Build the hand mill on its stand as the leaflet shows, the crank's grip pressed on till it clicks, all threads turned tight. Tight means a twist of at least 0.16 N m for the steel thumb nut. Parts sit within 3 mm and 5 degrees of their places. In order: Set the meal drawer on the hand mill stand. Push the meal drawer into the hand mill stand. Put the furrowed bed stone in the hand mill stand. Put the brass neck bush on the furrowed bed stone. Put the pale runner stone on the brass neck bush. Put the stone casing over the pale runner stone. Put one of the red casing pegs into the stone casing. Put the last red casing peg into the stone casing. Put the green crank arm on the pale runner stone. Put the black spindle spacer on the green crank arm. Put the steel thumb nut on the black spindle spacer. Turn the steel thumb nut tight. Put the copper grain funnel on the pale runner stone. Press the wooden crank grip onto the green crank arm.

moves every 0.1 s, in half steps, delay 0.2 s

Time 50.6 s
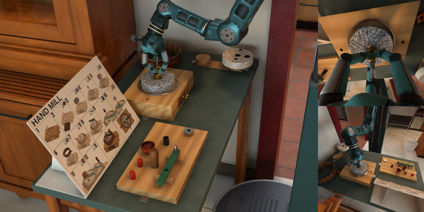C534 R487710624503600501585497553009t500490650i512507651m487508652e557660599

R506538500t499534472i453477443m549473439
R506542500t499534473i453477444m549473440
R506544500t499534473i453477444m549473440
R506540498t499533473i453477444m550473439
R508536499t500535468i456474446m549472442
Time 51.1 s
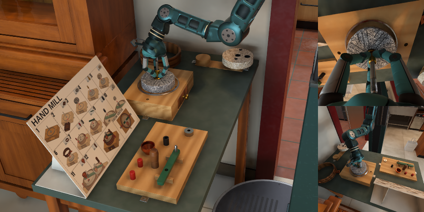C534 R486715624502600502585498553009t500491649i511507650m486508651e557660599

hold
hold
Rt500535469m550471444
R510532499
R510516499
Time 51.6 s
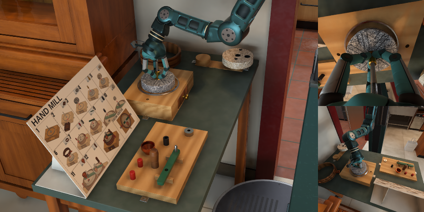C534 R486716624501600502585498553008t500493648i511506649m485509650e556660600

R510502499t500528479i462478464m543475463
R508500499t500510494i484491491m518490491
Rt500499500i499500500m501500500
Ri500500499m500500499
Rt500500499
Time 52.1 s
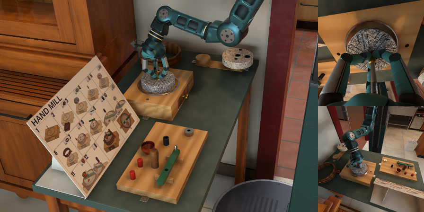C534 R486716624503600501585497553009t500492648i511506650m485509651e557660599

hold
R504502499
Rt500503498
hold
Rt500504498i497498499
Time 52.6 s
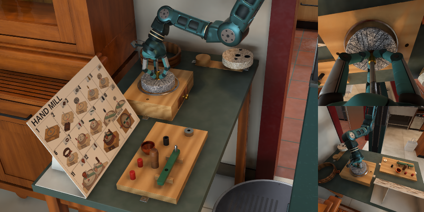C534 R486716624502600501585497553014t500489649i513508650m483510651e557660599

hold
R504498499t500502498i499499498m498501499
R506482498t500489501i508504500m491505500
R506460498t500478503i516509501m483510501
R507430502t500468503i524514501m481511502
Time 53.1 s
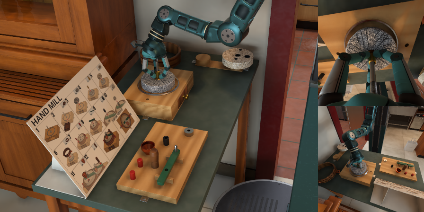C534 R487714624502600501585497553018t500487648i515508650m482511650e557660599

R510408505t500474502i521512501m482511501
R525400513502502508500t500480501i518510501m483510501
R545404521506506513500t500484501i515509501m484510500
R569422532512508517500t500484501i516509501m483510500
R588440543516510518500t500483500i516509500m483510500
